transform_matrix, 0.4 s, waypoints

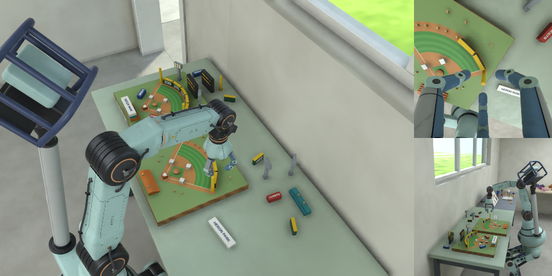R 422 29 148, 0 4 -100, -24 -97 -4, 52, tips 0 -34 147, 30 17 147, -30 17 146. Base. Camera -77 -582 1154, 41 54 -74, 79 -61 -1
matrix: 0.972 -0.237 0.004 0.422 -0.237 -0.971 0.037 0.029 -0.005 -0.037 -0.999 0.148; gripper: 0.052; thumb: 0.000 -0.034 0.147; index: 0.030 0.017 0.147; middle: -0.030 0.017 0.146
base: 0.000 0.000 0.000

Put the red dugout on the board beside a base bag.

matrix: 0.962 -0.272 0.019 0.517 -0.272 -0.961 0.051 -0.081 0.004 -0.054 -0.999 0.143; index: 0.029 0.017 0.146; middle: -0.029 0.017 0.146
